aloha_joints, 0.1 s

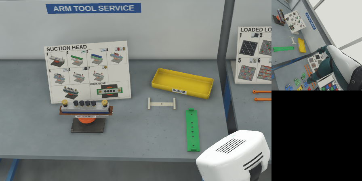R joints 57 43 130 69 -110 8, 445 -279 485, 38 -4 -92, 78 56 30, 96, tips 15 -12 123, 24 105 124, 6 106 125, -10 40 66, -22 39 60. Torso joints 404. Base. Camera -446 188 1379, 71 5 -70, 2 -100 -5
[1.001, 0.757, 2.276, 1.197, -1.928, 0.144, 1.00, 0.015, -0.012, 0.123, 0.024, 0.105, 0.124, 0.006, 0.106, 0.125, -0.010, 0.040, 0.066, -0.022, 0.039, 0.060, 0.404, 0.000, 0.000, 0.000]

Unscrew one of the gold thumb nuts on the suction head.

[1.011, 0.734, 2.280, 1.184, -1.951, 0.144, 1.00, 0.015, -0.012, 0.123, 0.023, 0.106, 0.124, 0.006, 0.106, 0.125, -0.010, 0.040, 0.066, -0.021, 0.039, 0.060, 0.404, 0.002, 0.011, 0.000]
